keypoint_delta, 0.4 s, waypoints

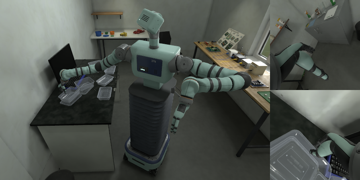R -638 820 1127, 20 98 -6, -94 20 26, 0, tips 13 34 104, 16 43 105, 3 42 105. L 204 578 528, 0 100 0, 48 0 88, 81, tips 13 10 103, 18 -89 104, 3 -90 105. Base. Camera 881, 0 57 82, 100 0 0

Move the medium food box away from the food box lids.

R545482461503500514501501507t501514494i501490496m501495497 L500500500t500500500i500500500m500500500 B500500500
